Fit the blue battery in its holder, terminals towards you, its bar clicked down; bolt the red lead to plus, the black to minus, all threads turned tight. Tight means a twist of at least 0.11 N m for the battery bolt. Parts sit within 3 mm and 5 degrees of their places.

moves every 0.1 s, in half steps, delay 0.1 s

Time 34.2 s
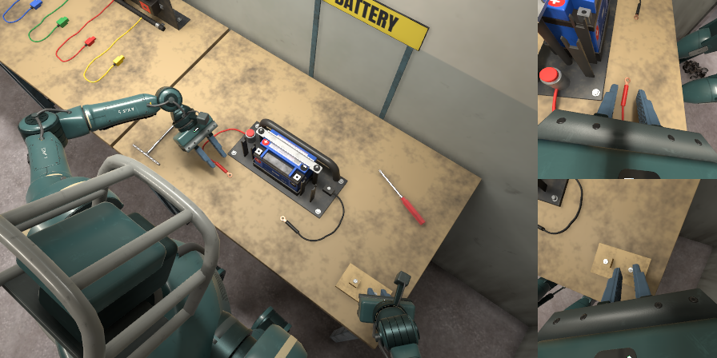C567 R556754285504589546600500491020e557672192 L455758374552571452432500426033e362701365

R504518506 L504520496
R506528508 L506532494500502500500
R506532508 L506536494
R504528506 L504530496
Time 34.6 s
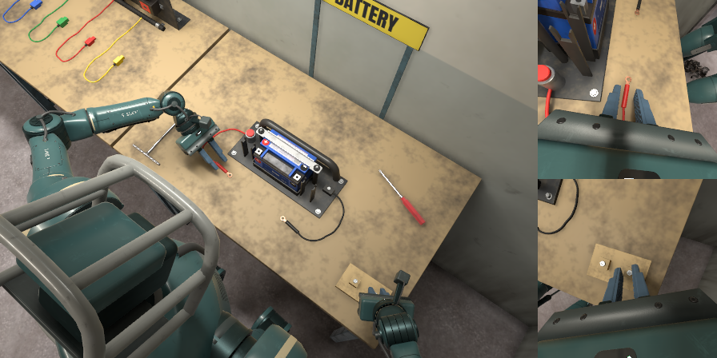C567 R557759286504589545600500491017e558677194 L456764373552571451432500427024e364704365

R500520502 L502520498
R500512500 L500512500
hold
L500502500
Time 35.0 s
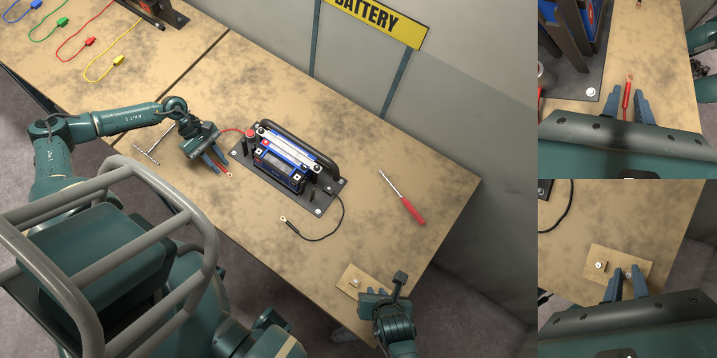C567 R557762286504589546600500491017e558680194 L457767372552570451432500427024e365706365

R500504500500500500483 L500502500500500500476
hold
hold
hold
hold
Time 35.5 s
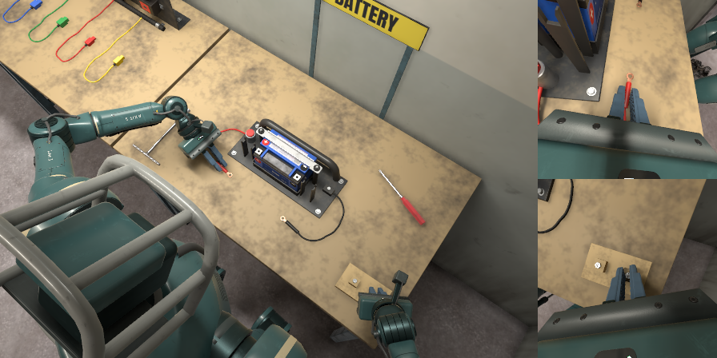C567 R558762286504589546600500491009e558679194 L457767373552570452432500427009e365706365

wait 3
R500502500 L500500500
R500498498 L500498500
R500492500 L500492500
R498484502 L500486500
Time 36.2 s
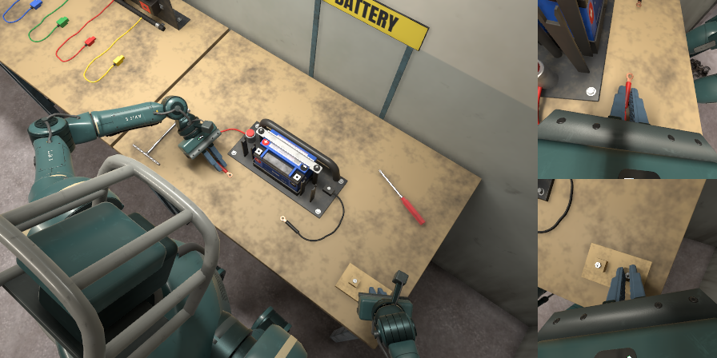C567 R557761286504589546600500491009e558679194 L457766372552570451432500427009e365706365

R492476512500496500500 L504476502
R480470526500490500500 L508466504500498500500
R462466548500482500500 L512448506500496500500
R448462566500476500500 L516434508500496500500
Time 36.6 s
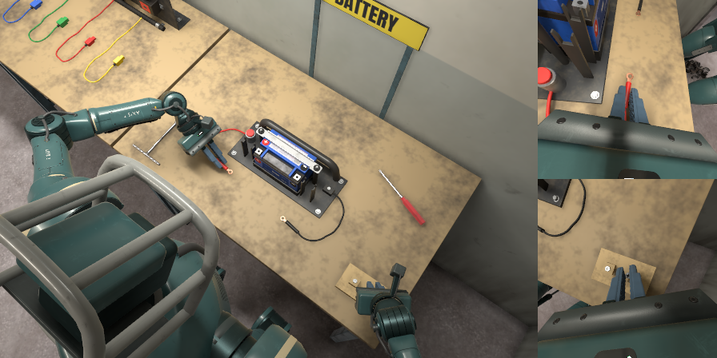C567 R553755292501589546600500498009e559682196 L458759373552571452433500426009e364703366

R436458582500470500500 L524422512500494500500
R430458590500466500500e516590588 L530418516500492500500
R428456596500464500500e516580610 L540428520500492500500
R428456594500464500500 L548448524500494498500
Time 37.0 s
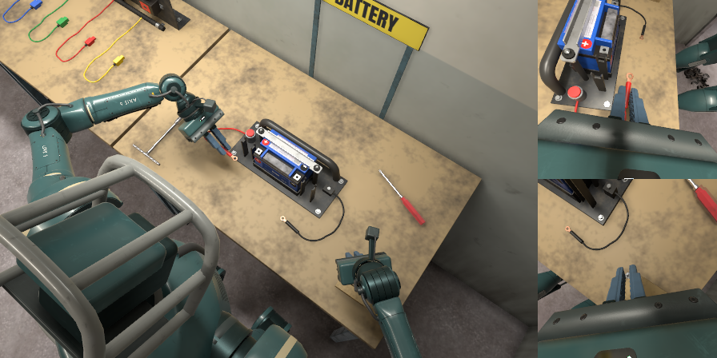C567 R538746311490589544597500522009e562701214 L464742376555571455437500423009e366699369

R426458592502464500500 L550472528500494498500
R426458594502464500500 L548490526500494500500
R426460594500466500500 L534502518500496500500
R426462594500466500500 L520508512500496498500
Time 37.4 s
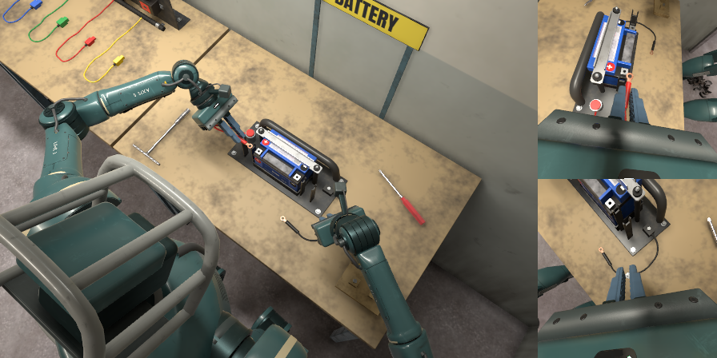C567 R522737331478589540588500547009e562710243 L474739382556571457439500420009e375701372

R424470594502466500500 L508506504
R424480594502466500500 L502502500
R424490594502466500500
R426496594502466500500
